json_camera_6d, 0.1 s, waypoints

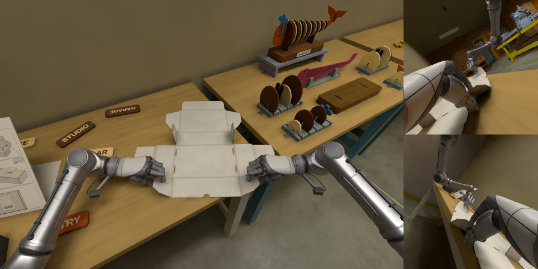R 165 156 682, -63 52 57, -78 -44 -45, 0, tips 18 38 122, 19 58 124, 7 47 80, -11 44 71. L -136 159 678, 63 51 59, -77 46 44, 0, tips 17 -37 122, 19 -58 124, 7 -47 80, -11 -44 71. Base. Head 0 47. Camera 636, 0 -68 -73
{"right": {"position": [0.165, 0.156, 0.682], "rotation": [-0.019, 0.731, -0.682, -0.775, -0.442, -0.452], "gripper": 0.000, "thumb": [0.018, 0.038, 0.122], "index": [0.019, 0.058, 0.124], "middle": [0.007, 0.047, 0.080], "ring": [-0.011, 0.044, 0.071]}, "left": {"position": [-0.136, 0.159, 0.678], "rotation": [0.045, 0.729, -0.683, -0.775, 0.457, 0.437], "gripper": 0.000, "thumb": [0.017, -0.037, 0.122], "index": [0.019, -0.058, 0.124], "middle": [0.007, -0.047, 0.080], "ring": [-0.011, -0.044, 0.071]}, "base": [0.000, 0.000, 0.000], "head": [-0.006, 0.818]}

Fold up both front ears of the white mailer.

{"right": {"position": [0.155, 0.149, 0.675], "rotation": [-0.019, 0.731, -0.682, -0.865, -0.353, -0.355], "gripper": 0.000, "thumb": [0.020, 0.055, 0.116], "index": [0.022, 0.045, 0.116], "middle": [0.007, 0.047, 0.076], "ring": [-0.011, 0.044, 0.068]}, "left": {"position": [-0.121, 0.152, 0.671], "rotation": [0.046, 0.733, -0.679, -0.862, 0.373, 0.344], "gripper": 0.000, "thumb": [0.019, -0.054, 0.116], "index": [0.023, -0.046, 0.116], "middle": [0.007, -0.047, 0.076], "ring": [-0.011, -0.044, 0.068]}, "base": [0.000, 0.000, 0.000], "head": [-0.003, 0.819]}
